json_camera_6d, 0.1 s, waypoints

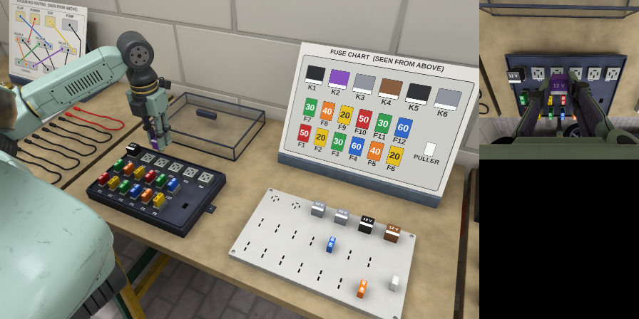R -215 -53 947, 6 76 65, 89 26 -38, 27. Base. Camera 675, -5 -75 -65
{"arm": {"position": [-0.215, -0.053, 0.947], "rotation": [0.458, -0.598, 0.658, 0.887, 0.259, -0.382], "gripper": 0.027}, "base": [0.000, 0.000, 0.000]}

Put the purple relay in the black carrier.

{"arm": {"position": [-0.242, -0.053, 0.961], "rotation": [0.463, -0.592, 0.660, 0.885, 0.269, -0.380], "gripper": 0.000}, "base": [0.000, 0.000, 0.000]}
